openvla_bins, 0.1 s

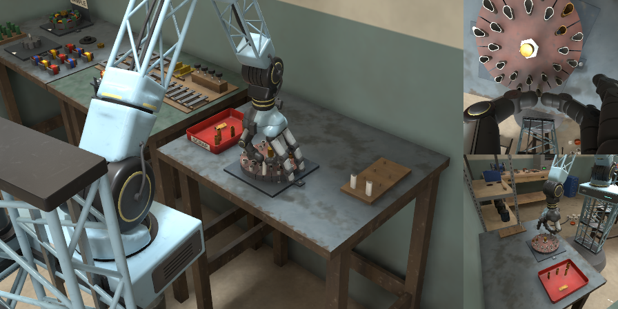R 93 21 1642, 5 84 53, 84 25 -48, 4, tips 0 -17 159, 30 95 176, 0 10 161, -30 94 176. Camera 1814, -7 -84 -54

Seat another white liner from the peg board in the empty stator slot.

128 129 128 132 129 127 0 128 128 128 128 128 128 128 128 128 128 128 128
